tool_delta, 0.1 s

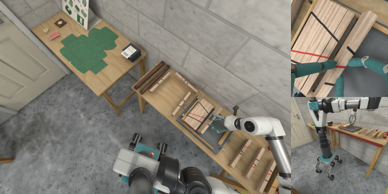R 424 874 179, -19 94 27, 71 32 -63, 25, tips 0 -13 199, 18 12 200, -18 12 200. Base. Head 20 69. Camera 1784, -1 93 37, 100 1 0

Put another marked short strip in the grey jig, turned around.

R496500515499500499485t500529488i490476493m510476493 B500500500
